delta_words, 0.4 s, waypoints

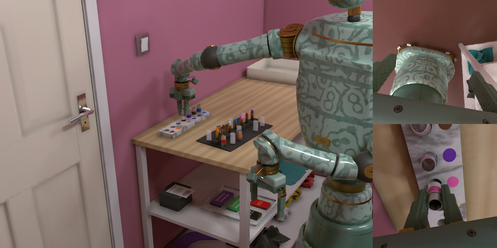R -44 740 1946, 0 100 0, 85 -1 -53, 20. L 222 784 1222, 0 100 0, -55 0 84, 110. Base. Camera 801, -2 38 93, 100 4 0

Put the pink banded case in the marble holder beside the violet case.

R down 10 away 1 close 20 B500500500
